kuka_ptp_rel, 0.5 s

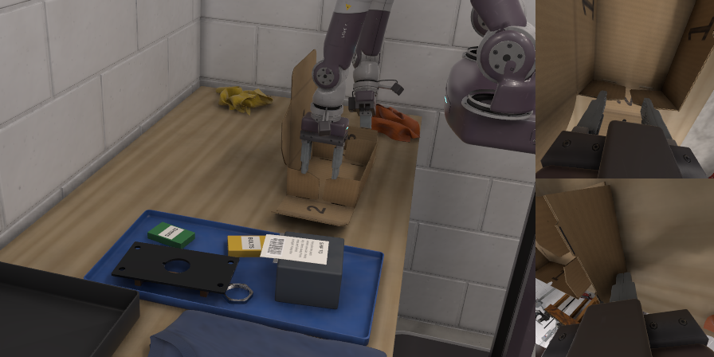R joints 21 40 50 83 42 38 -63, 330 -197 838, -17 51 -84, -2 -86 -51, 0. L joints -8 31 37 99 0 12 -84, 392 141 883, 0 0 -100, -100 4 0, 58. Torso joints 779. Base. Camera 195 1418 1476, 22 -87 -44, -96 -27 6

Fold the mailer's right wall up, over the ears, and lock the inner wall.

R: PTP_REL {A1 -13.28, A2 -12.29, A3 -3.64, A4 13.58, A5 -5.19, A6 -9.16, A7 19.69}
R: GRIP(8.7)
L: PTP_REL {A1 -0.03, A2 0.00, A3 -0.04, A4 -0.02, A5 -0.05, A6 0.08, A7 0.08}
L: GRIP(60.2)
